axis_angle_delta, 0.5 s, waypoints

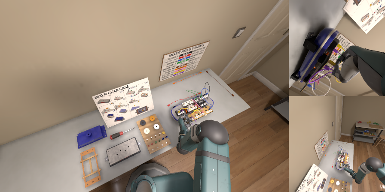R 325 508 126, 87 48 -10, -47 88 6, 0, tips 17 42 107, 19 51 108, 6 45 63. Base. Head 82 58. Camera -53 238 931, 7 53 -85, 99 -14 0

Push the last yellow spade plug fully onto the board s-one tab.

position: -0.1 -0.1 -1.4; rotation: -0.96 0.27 -0.07 0.7; gripper: 0.0; thumb: 0.5 2.7 -2.3; index: 0.6 -2.4 -2.2; middle: 0.0 0.1 -0.1
base: 0.0 0.0 0.0
